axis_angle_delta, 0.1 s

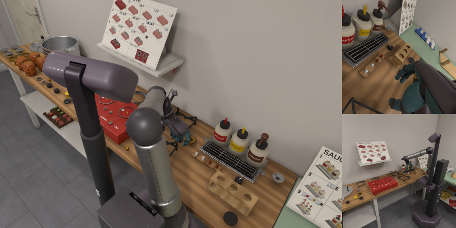R 353 186 174, 1 0 -100, 13 -99 0, 44, tips 15 17 124, 24 76 125, 6 76 126, -10 40 66, -21 39 60. Base. Camera -252 -216 942, 61 46 -65, 64 -77 5

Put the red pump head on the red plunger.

position: -2.5 2.7 -1.0; rotation: 0.23 0.43 -0.88 0.8; thumb: 0.0 0.0 0.0; index: 0.0 0.0 0.0; middle: 0.0 0.0 0.0; ring: 0.0 -0.1 0.0; little: 0.1 0.0 0.0
base: 0.0 0.0 0.0
